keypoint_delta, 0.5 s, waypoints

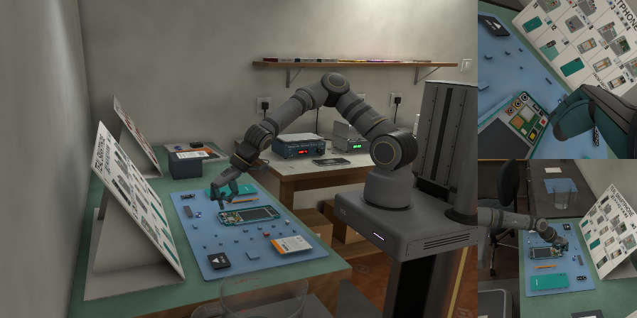R -38 416 890, 0 100 0, -94 0 -33, 0, tips 23 42 70, 14 43 105, 5 37 66. Base. Camera 452, 0 30 95, 100 -1 0

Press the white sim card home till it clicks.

R520506506464499489464493489t495496498i500498499m500499497 B500500500
